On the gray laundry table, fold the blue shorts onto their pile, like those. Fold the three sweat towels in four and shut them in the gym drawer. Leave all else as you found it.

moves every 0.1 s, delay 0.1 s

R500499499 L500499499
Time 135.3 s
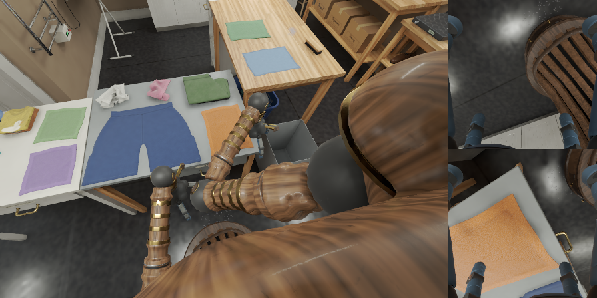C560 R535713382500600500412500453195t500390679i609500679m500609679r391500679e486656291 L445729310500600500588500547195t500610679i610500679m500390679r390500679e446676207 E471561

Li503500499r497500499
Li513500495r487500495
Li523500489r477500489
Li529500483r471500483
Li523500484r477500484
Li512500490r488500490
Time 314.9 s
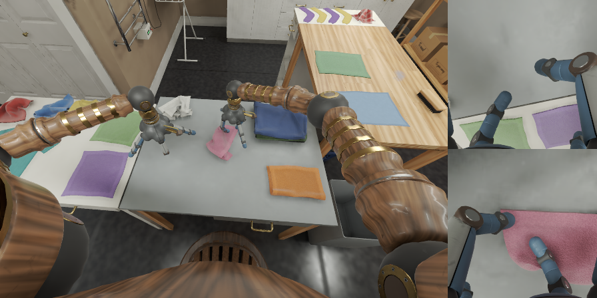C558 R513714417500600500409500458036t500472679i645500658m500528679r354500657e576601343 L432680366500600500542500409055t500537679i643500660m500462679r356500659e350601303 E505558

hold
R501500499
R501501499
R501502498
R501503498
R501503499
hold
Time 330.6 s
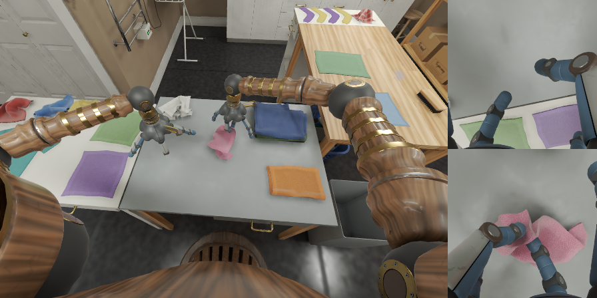C558 R511696406500600501449501414002t500494678i616500677m500516679r385500677e589590344 L432680366500600500542500409055t500537679i643500660m500462679r356500659e350601303 E505558

R500471493499507500500e504487502
R500470493499509500500e505487501
R501469494500510500500m499456464e507486500
R501469493500510500500e505487501
R501468493499511500500e504486501
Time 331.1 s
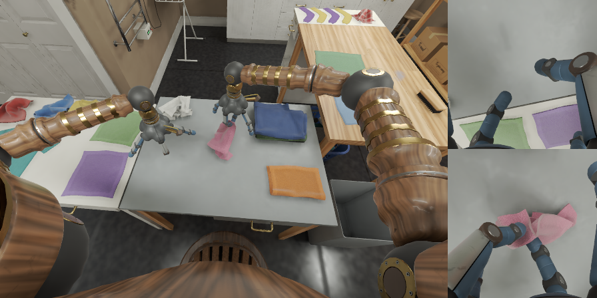C558 R511680403500600501435501424002t500494678i616500677m501516679r385500677e594582344 L432680366500600500542500409055t500537679i643500660m500462679r356500659e350601303 E505558

R502468493499511501500e505484501
R503468492500510500500
R503467492500510500500
R503467493499511500500
R505467493499511500500e504484500
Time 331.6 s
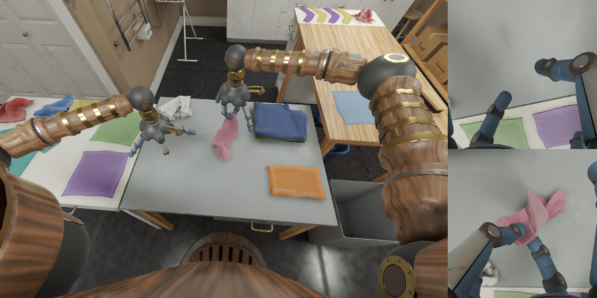C558 R512662400500600501421501439002t500494678i616500677m502516679r385500677e599572344 L432680366500600500542500409055t500537679i643500660m500462679r356500659e350601303 E505558

R504468492500511500500e505483499
R504468493500510500500e505483499 L501499499e501499502
R504468493499510500500e504484499 Le502501502
R506469493499510500500e505487498
R505469493500510500500e506485497
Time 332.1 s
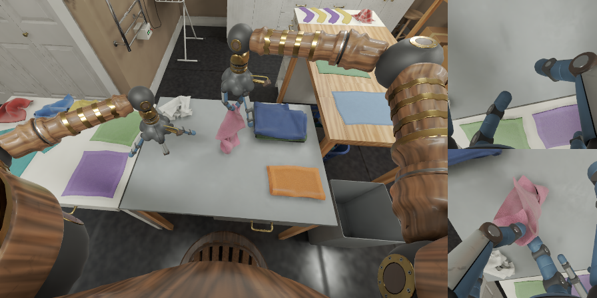C558 R514645396500600500410500456001t500494678i616500677m503515678r385500677e604563342 L432680366500600500542500409055t500537679i643500660m500462679r356500659e350602303 E505558

R505471493500510500500e503483498
R506472493499509500500
R506471494500509500500
R505474493500509500500
R505475494500508500500
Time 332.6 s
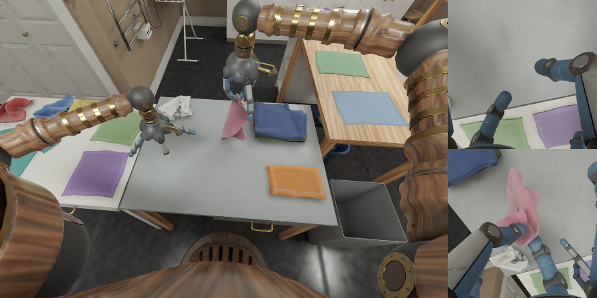C558 R516630393500600501404501472001t500494678i616500677m503515678r385500677e606555341 L432680366500600500542500409055t500537679i643500660m500462679r356500659e350601303 E505558

R506476495499507500500e501487498
R506478494499507500500e503488497
R505479495500507500500e501489498
R504481495500506500500e501491498
R504482495500506500500e501492498
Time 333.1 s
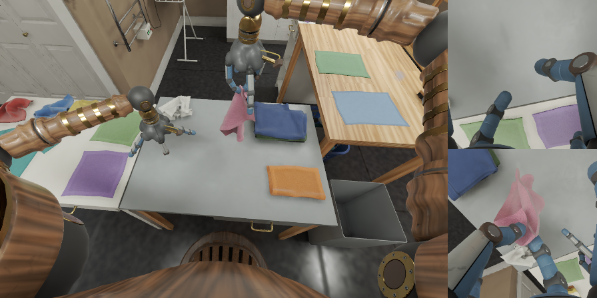C558 R518618391500600501401500486001t500494678i616500677m504515678r385500677e609548339 L432680366500600500542500409055t500537679i643500660m500462679r356500659e350601303 E505558

R504485495500505500500e501493498
R504490497500503500500
hold
hold
hold
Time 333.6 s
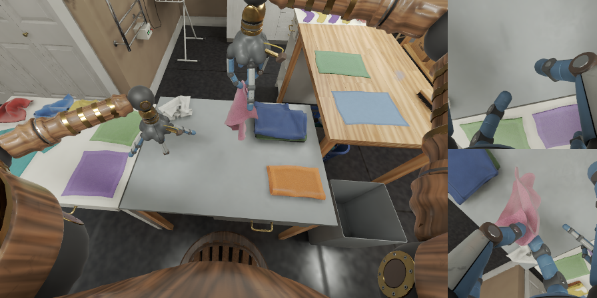C558 R520613390500600501400500492001t500495678i616500677m504515678r385500677e610544337 L432680366500600500542500409055t500537679i643500660m500462679r356500659e350601303 E505558

hold
hold
hold
hold
hold
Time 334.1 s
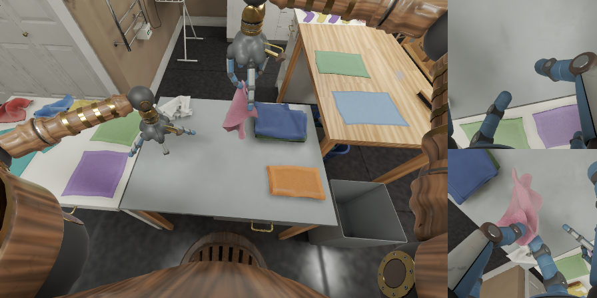C558 R520613390500600500400500492001t500495678i616500677m504515678r385500677e610544337 L432680366500600500542500409055t500537679i643500660m500462679r356500659e350601303 E505558

hold
hold
hold
hold
hold
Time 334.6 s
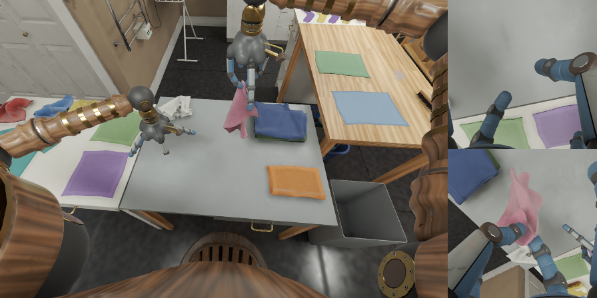C558 R520613390500600500400500492001t500495678i616500677m504515678r385500677e610544337 L432680366500600500542500409055t500537679i643500660m500462679r356500659e350601303 E505558

hold
hold
hold
hold
hold
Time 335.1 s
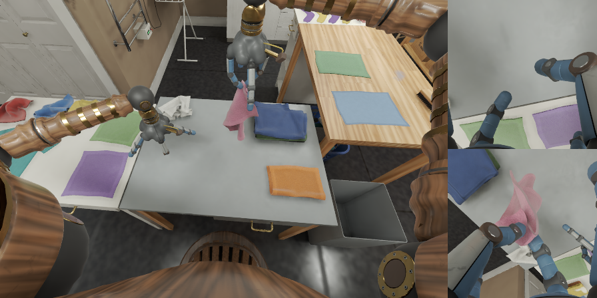C558 R520613390500600500400500492001t500495678i616500677m504515678r385500677e610544337 L432680366500600500542500409055t500537679i643500660m500462679r356500659e350601303 E505558

hold
hold
hold
hold
hold
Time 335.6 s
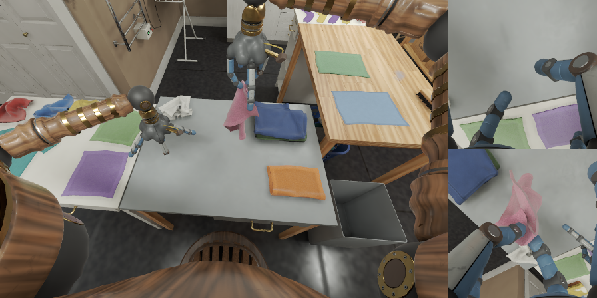C558 R520613390500600500400500492001t500495678i616500677m504515678r385500677e610544337 L432680366500600500542500409055t500537679i643500660m500462679r356500659e350601303 E505558

hold
hold
hold
hold
hold
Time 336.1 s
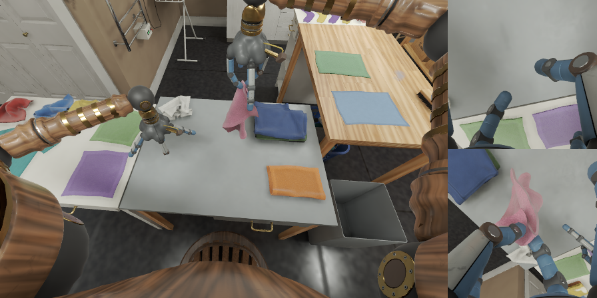C558 R520613390500600500400500492001t500495678i616500677m504515678r385500677e610544337 L432680366500600500542500409055t500537679i643500660m500462679r356500659e350601303 E505558

R501499498500501500500
R501499498500506501500 L503498499501500498500
R502499498499512501500 L504496499502500496500
R502499497499515500500 L505496499502500495500
R502499496500516500500 L505496499502500495500
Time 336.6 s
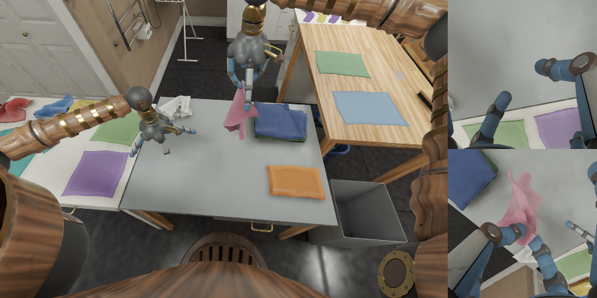C558 R520613390500600499400500507001t500495678i616500677m504515678r385500677e610544337 L433679366505600502542500409055t500537679i643500660m500462679r356500659e348603300 E505558

R502499497500516500500e499496500 L505496499502500495500
R502499497500515500500 L506495498503501495500
R502499497500515500500 L506495498503501494500
R502499497500515500500 L507496499502500493500
R502499497500515500500 L507496499503500493500
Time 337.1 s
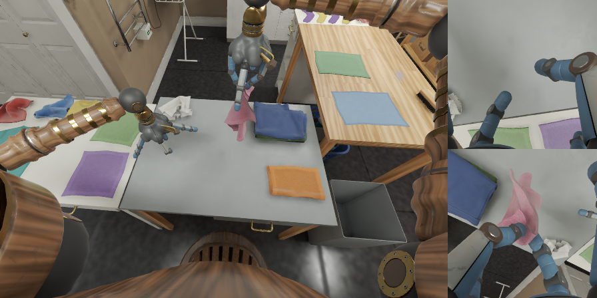C558 R520614389500600499407500536001t500495678i616500677m505515678r385500677e611543337 L437677366516599506541499409055t500537679i643500660m500462679r356500659e347606294 E505558

R502499497500515500500e500497499 L507495499503500493500
R502499497500515500500 L507494498503501493500
R502498497500515500500 L507494499503501493500
R502499497500515500500 L508495499503500492500
R502500497500515500500e499497500 L508495499504500492500e499509486
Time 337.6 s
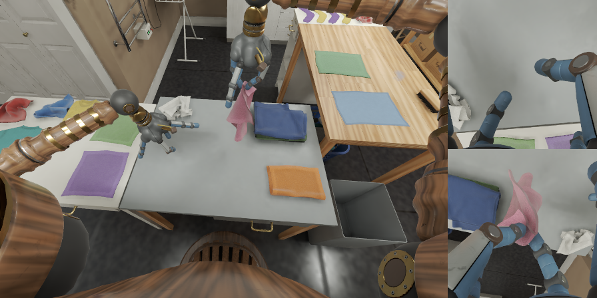C558 R521613388500600499420500559000t500495678i616500677m506515678r385500677e612541336 L440675367527596511540499408055t500537679i643500660m500462679r356500659e346610288 E505558

R502500497500516500500 L509494498504500492500
R502499497500516500500 L508494498504501492500
R502499497500515500500 L508494499504501491500
R502499498500515500500 L509494499503500491500
R502499498500515500500e500496499 L509494499503500491500
